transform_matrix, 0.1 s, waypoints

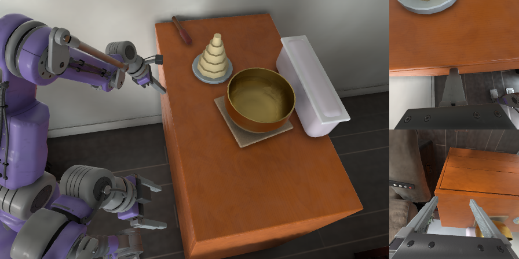R 238 87 344, 47 -1 -88, 0 100 0, 80. L 307 550 193, 49 0 -87, 0 -100 0, 0. Camera 250 -98 1041, 15 47 -87, 98 -19 6
right matrix: -0.884 0.004 0.468 0.238 0.001 1.000 -0.006 0.087 -0.468 -0.005 -0.884 0.344; gripper: 0.080
left matrix: 0.872 0.004 0.489 0.307 0.003 -1.000 0.003 0.550 0.489 -0.001 -0.872 0.193; gripper: 0.000

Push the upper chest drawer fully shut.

right matrix: -0.884 -0.005 0.467 0.239 -0.006 1.000 -0.001 0.086 -0.467 -0.004 -0.884 0.343
left matrix: 0.864 0.004 0.503 0.309 0.002 -1.000 0.006 0.550 0.503 -0.004 -0.864 0.193; gripper: 0.001
